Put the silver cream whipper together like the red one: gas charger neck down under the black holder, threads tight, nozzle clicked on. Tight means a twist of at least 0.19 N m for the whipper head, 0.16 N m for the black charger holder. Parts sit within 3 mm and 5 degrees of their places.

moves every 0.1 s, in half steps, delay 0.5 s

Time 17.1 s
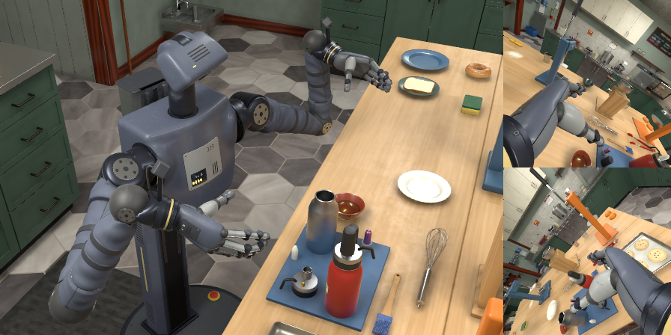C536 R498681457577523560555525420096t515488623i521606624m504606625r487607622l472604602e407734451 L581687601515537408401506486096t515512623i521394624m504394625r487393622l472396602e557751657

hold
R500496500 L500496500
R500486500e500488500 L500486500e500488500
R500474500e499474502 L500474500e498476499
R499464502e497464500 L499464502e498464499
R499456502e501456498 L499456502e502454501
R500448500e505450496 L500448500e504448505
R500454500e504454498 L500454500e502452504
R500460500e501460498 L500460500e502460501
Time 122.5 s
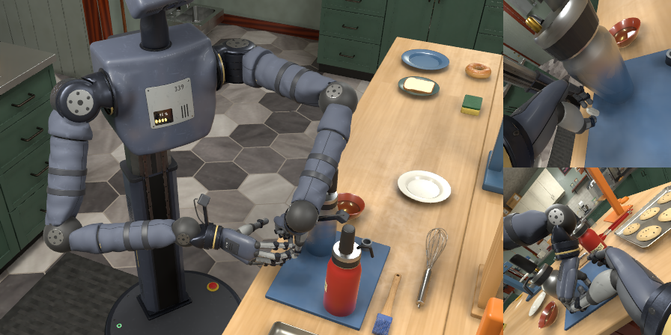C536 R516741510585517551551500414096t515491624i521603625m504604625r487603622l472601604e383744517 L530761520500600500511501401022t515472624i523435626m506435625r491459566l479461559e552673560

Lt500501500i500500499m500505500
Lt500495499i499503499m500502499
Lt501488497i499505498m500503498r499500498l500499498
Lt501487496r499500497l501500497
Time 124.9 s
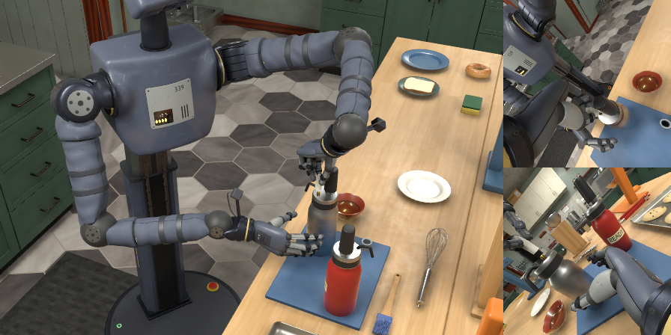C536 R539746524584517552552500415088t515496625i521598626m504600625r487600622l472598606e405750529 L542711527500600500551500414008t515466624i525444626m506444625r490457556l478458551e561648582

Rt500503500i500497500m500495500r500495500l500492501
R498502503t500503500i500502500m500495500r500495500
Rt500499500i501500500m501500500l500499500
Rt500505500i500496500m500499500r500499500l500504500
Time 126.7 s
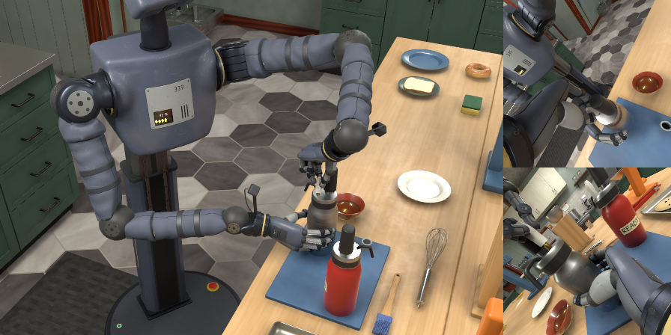C536 R546748528584517552552501415072t515503625i521590626m504590626r487589621l472588609e412751534 L542712527499600502551502414007t515466624i525444626m506445625r490457556l478458551e561649581

L497518500t503479492i496513495m500508496
R497500500 L499522502t504476491i496514494m500509495
L499526502t504476490i496515494
L499530502
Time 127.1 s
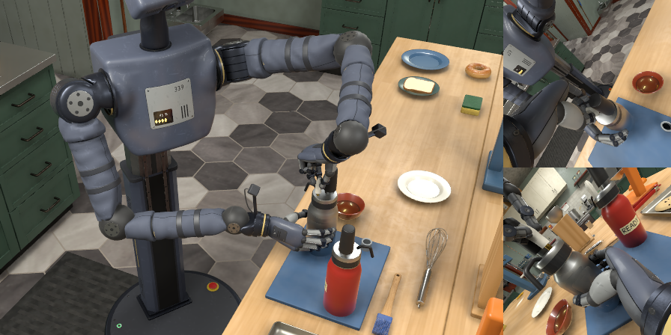C536 R546748528584517552552501415072t515503625i521590626m504590626r487589621l472588609e412751534 L542713527499600502551502414007t515466624i525444626m506445625r490457556l478458551e561650581

L500532503502500501500t502476491i497514495m499510495
L500534503
L502532501
L500530503
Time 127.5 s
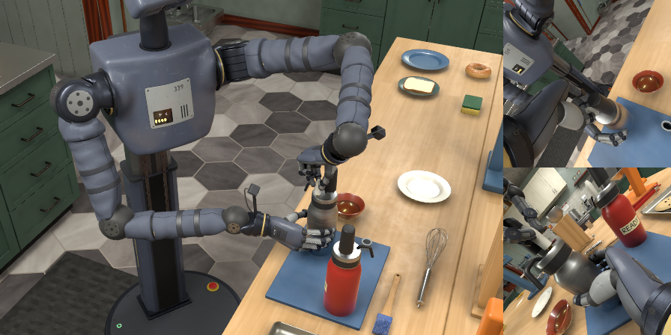C536 R546748528584517552552500415072t515503625i521590626m504590626r487589621l472588609e412750534 L542715527499600502551502414007t516466624i524443626m506445625r490457556l478458551e562651580

hold
hold
hold
L502520501t502480493i498511495m500508497
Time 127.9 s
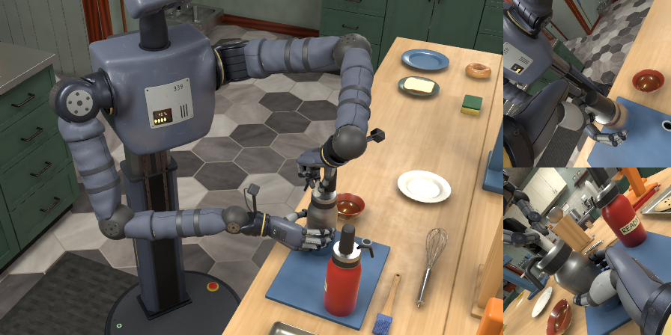C536 R546748529584517552552500415072t515503625i521591626m504591626r487589621l472588609e412751534 L542716527499600502551502414007t515466624i524443626m506445624r490457556l478458551e562652580

L500512500t501483495i498510496m500506498
L499504502t501486496i498508497m500505499e491502479
L499496502t501488497m500504499
L498492503t501489497i498507498
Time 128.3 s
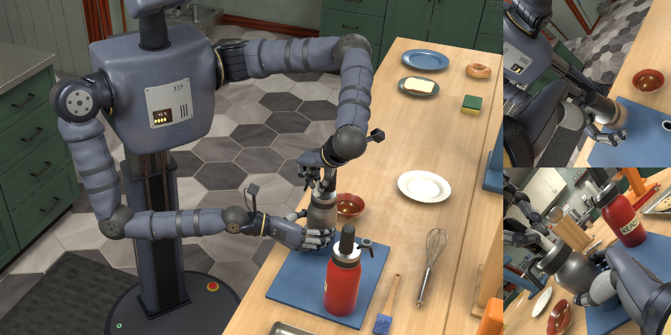C536 R546748529584517552552500415072t515503625i521591626m504591626r487589621l472588609e412751534 L542716527498600502551502414007t515466624i524444626m506445624r490457556l478458551e562652580

L498490503t500491498i499507498m500503499
L496490502t500493498i499506498
Lt500492498r500500501
Lt501491497m500503498
